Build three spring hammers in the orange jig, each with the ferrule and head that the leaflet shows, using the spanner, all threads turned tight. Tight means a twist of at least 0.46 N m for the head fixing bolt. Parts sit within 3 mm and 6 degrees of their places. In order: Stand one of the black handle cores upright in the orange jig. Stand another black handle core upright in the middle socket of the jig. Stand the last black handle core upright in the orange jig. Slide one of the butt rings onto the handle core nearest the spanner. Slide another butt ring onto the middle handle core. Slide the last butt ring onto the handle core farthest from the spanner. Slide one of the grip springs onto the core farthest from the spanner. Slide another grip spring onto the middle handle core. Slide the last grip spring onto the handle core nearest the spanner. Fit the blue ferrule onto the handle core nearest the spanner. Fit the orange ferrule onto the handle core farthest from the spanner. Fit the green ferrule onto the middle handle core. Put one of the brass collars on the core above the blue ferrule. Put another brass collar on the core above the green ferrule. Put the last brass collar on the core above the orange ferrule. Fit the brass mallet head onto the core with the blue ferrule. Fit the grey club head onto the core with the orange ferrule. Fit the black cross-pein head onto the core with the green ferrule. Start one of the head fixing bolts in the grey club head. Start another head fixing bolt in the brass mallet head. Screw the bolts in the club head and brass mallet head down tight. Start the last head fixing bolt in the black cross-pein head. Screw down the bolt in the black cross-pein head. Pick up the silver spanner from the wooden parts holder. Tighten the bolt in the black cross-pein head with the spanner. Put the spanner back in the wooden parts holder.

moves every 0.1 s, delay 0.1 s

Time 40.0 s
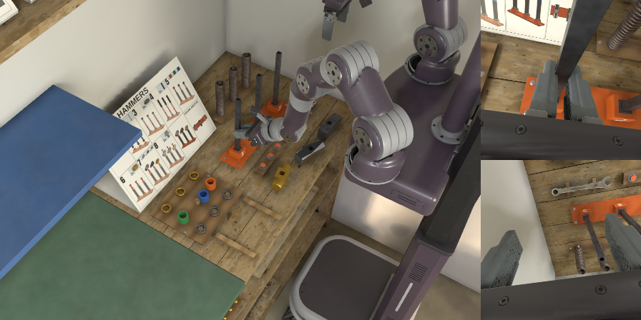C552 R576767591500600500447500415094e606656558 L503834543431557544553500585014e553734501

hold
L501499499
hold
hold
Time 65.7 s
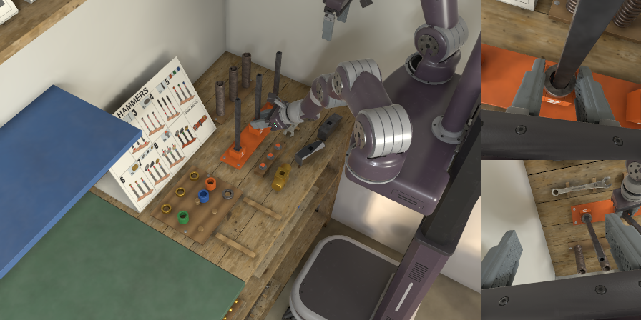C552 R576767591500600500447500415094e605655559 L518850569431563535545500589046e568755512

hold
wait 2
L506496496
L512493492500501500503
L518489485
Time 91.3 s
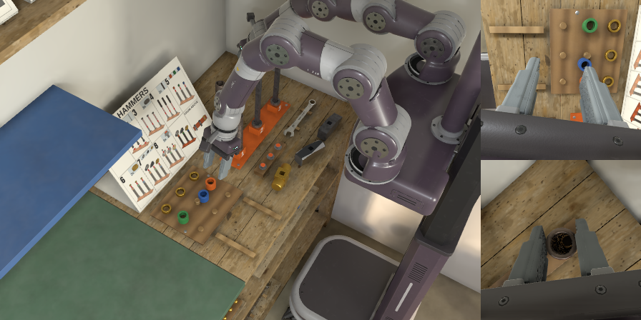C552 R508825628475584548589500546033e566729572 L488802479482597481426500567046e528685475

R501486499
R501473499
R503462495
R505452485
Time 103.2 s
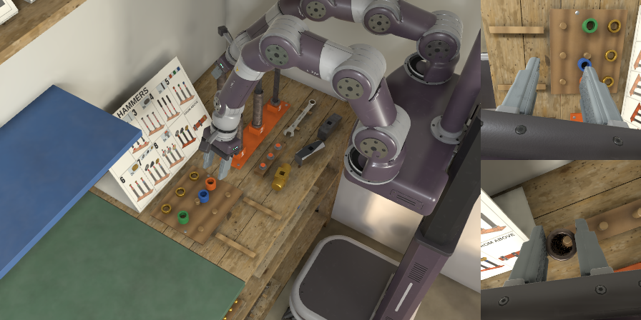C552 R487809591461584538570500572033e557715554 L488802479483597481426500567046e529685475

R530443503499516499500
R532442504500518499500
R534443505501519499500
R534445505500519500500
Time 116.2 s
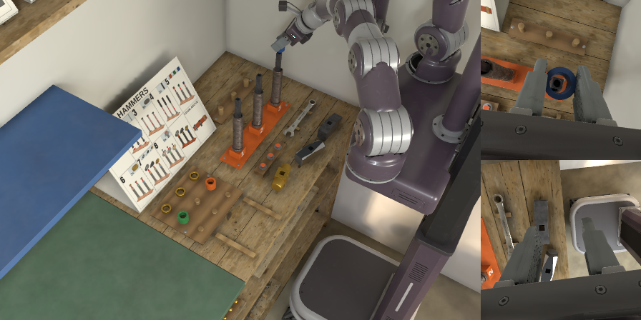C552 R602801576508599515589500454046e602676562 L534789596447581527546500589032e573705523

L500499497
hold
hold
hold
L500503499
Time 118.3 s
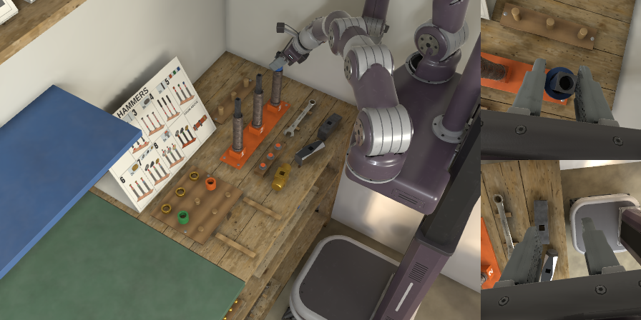C552 R602801576508599515589500454046e602676562 L533809596447581527545500589043e572722525

L501499499
hold
hold
hold
L506496495
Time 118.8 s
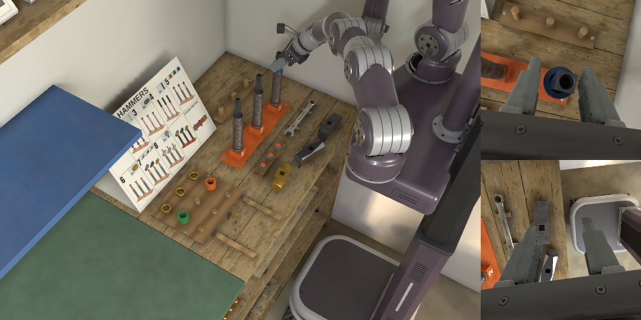C552 R602801576508599515589500454046e602676562 L534810597447581527545500589043e572722525

L512493491500500500503
L515491482
L514493471500498500500
L505499455500495500500
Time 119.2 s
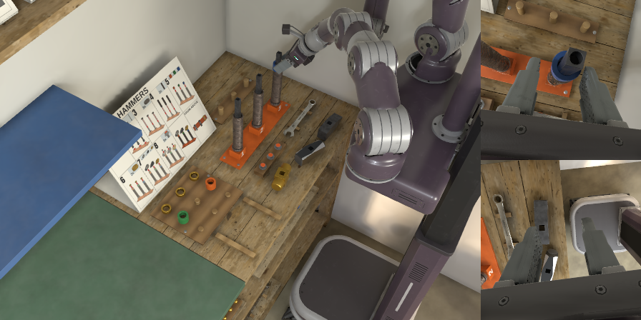C552 R602801576508599515589500454046e602676562 L538807592447581527545500589046e574717524

L495507442500490499500
L488512436499486499500
L485514435499483499500
L483515436499481500500
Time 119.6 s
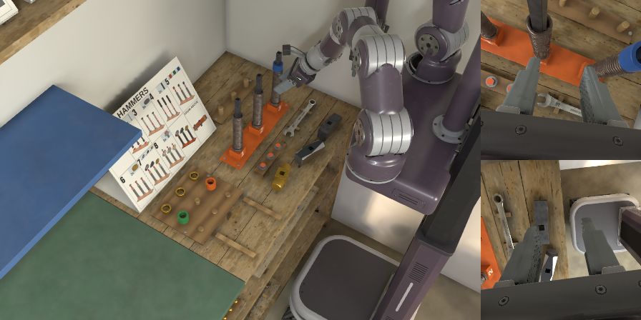C552 R602801576508599515589500454046e602676562 L536810568445581519531500595046e574708517

L480515438499481500500
L476516438499482500500
L472516441499482500500
L467516443499482500500
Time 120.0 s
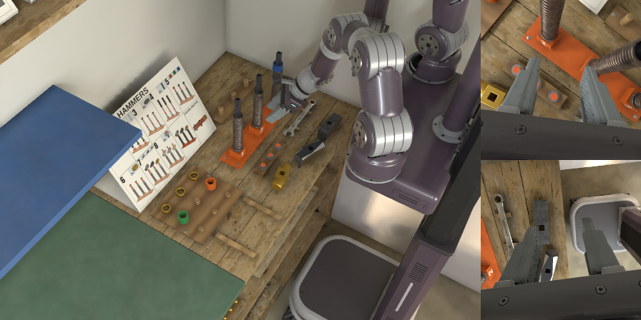C552 R602801576508599515589500454046e602676562 L526817543442582503506500600046e569708511

L463517446500482500500e473513483
L460518452500482501500
L456519455499482501500
L453521462500482501500
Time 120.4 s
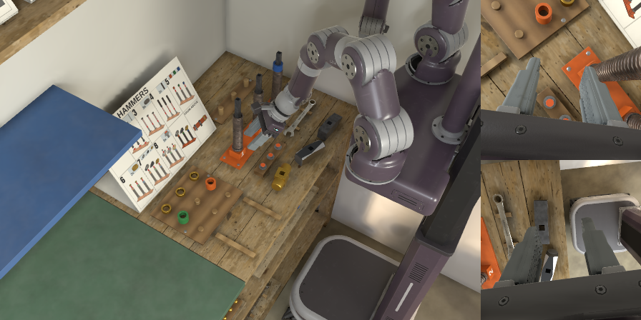C552 R602801576508599515589500454046e603676562 L510825522443582488479500598046e557713505

L452524468500483501500
L451527473500483501500
L452529478500484501500
L462529485500487501500
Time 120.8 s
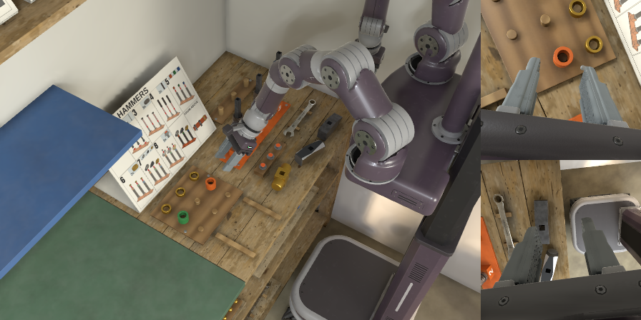C552 R602801576508599515589500454046e603676562 L489836509448581473455501589046e542725501

L476526491500492501500
L489516496500496501500
L497505499
hold
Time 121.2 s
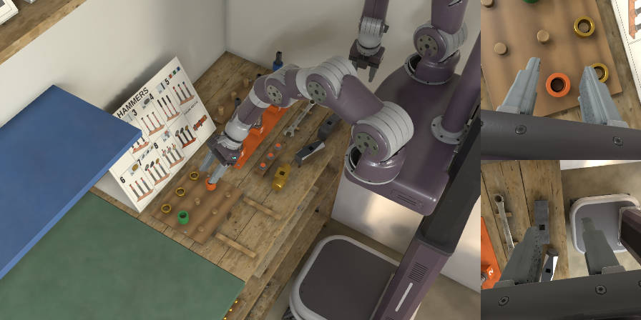C552 R602801576508599515589500454046e603676562 L480845506451581467446501584046e534739499

hold
hold
hold
L500500500
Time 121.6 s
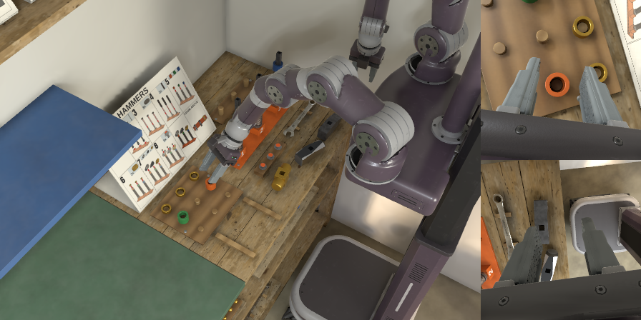C552 R602801576508599515589500454046e603676562 L480845507451581468446500584046e534739499

hold
L500499500
hold
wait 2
L501510499501500500500
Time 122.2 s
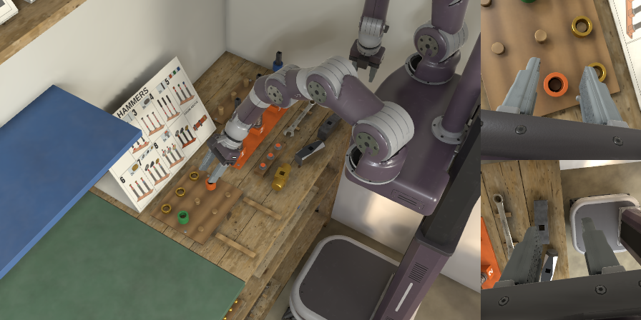C552 R602801576508599515589500454046e603676562 L479845507451581468446500584046e534740499

L501520499
L501522499
L501519500
L501516500
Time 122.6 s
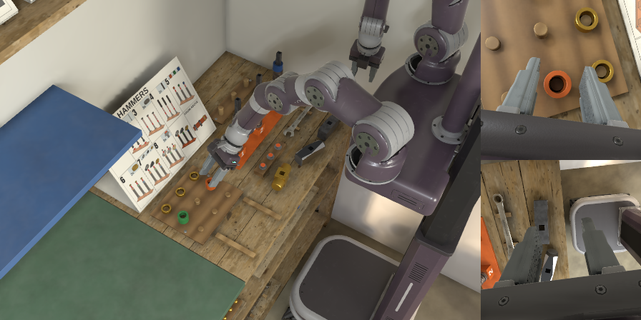C552 R602801576508599515589500454046e603676562 L479852507451581468446500584046e534747499

L501513499
L501508499
hold
hold
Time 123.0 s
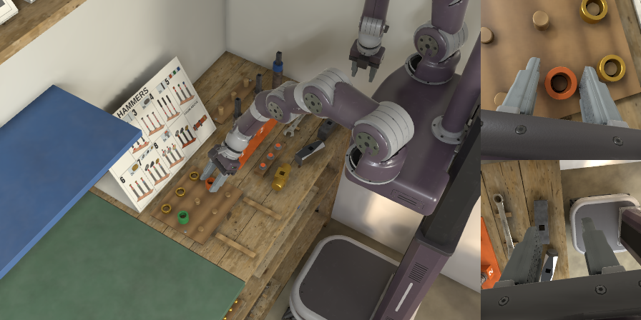C552 R602801576508599515589500454046e603676562 L480858507451581468446500584046e535753498

L500499499500500500460
L500499499500500500460
L500499499500500500469
hold
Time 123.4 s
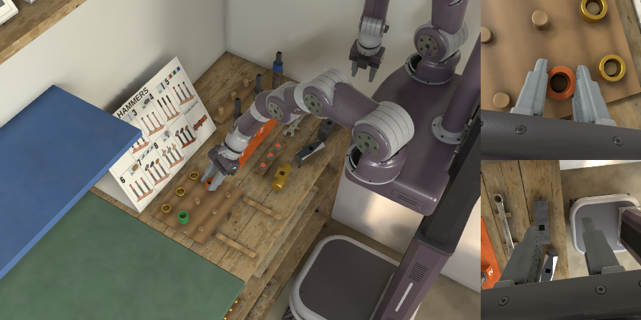C552 R602801576508599515589500454046e603676562 L480858507451581468446500584031e535753498

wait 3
L501499499
hold
L501498499
hold
hold
L501499499
L501498499
L501490499
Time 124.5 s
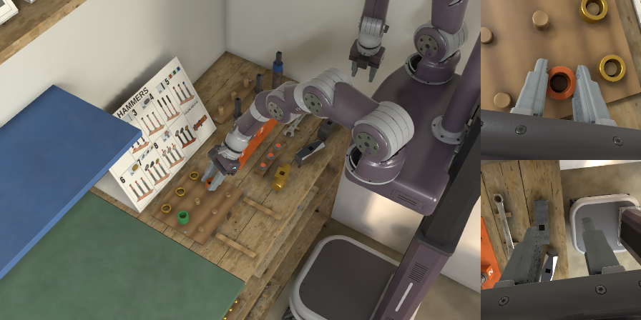C552 R602801576508599515589500454046e603676562 L480858507451581468446500584031e535753498

L501480500
L504464501500502500500
L508450502500504500500
L511441504500506500500
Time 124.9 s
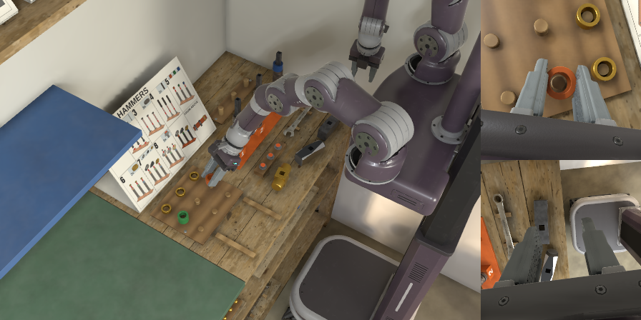C552 R602801576508599515589500454046e603676562 L480850507450581469447499585031e535744499

L514436506499507500500
L515435509499508500500
L515436512499508500500
L514438517499508499500
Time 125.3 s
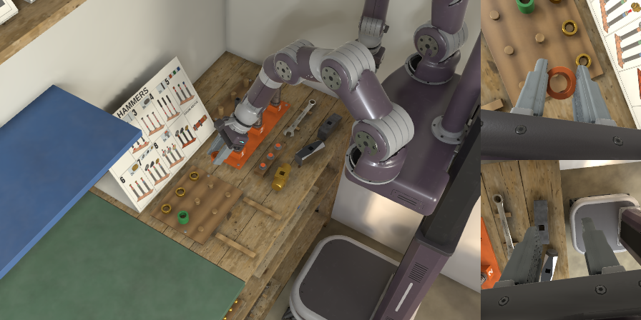C552 R602801576508599515589500454046e603676562 L486824510447581475457499590031e539717499

L513438522499507499500
L513441528499507500500
L514446534499508500500
L517457542500508500500
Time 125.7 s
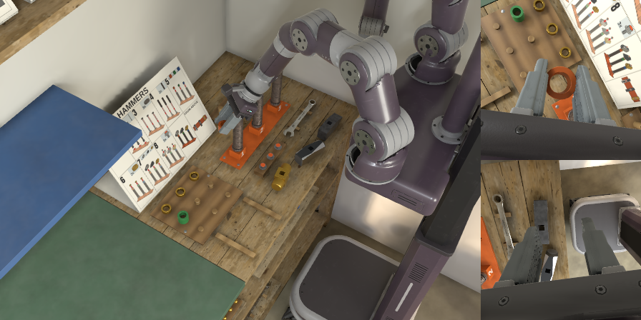C552 R602801576508599515589500454046e602676562 L491798520444581481467500595031e547695498

L519470547500507500500
L517491540500505499500
L512507528
L507509514
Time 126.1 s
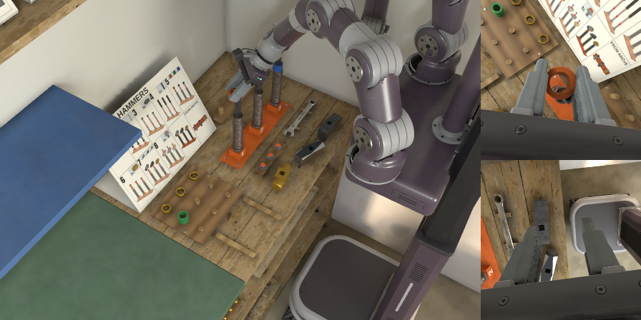C552 R602801576508599515589500454046e602676562 L499786537443581486477500597031e554689503

L503503504
hold
hold
hold
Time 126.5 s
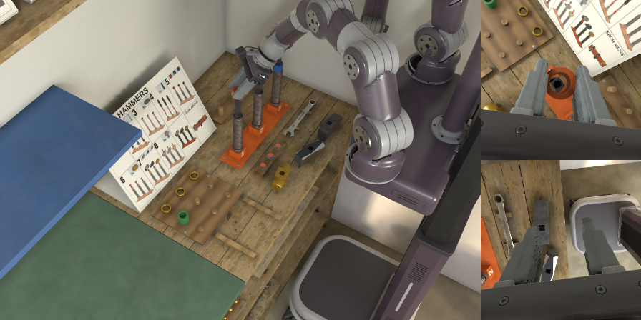C552 R602801576508599515589500454046e603676562 L500789541443581487477500597031e555692506

hold
L500502500
L500505500
L501506499500501501500
